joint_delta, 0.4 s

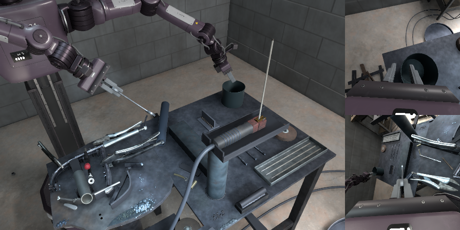R joints 132 0 -121 105 -17 4 -166, 433 213 1080, 24 62 -74, 29 -78 -56, 7. L joints 81 93 -114 59 -38 -3 -49, 318 833 858, 19 46 -87, 93 -37 0, 36. Torso joints 740. Camera 1204 11 1597, -68 36 -63, 50 86 -5

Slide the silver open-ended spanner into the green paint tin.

R500501500502501498500494 L443453456464572535564500
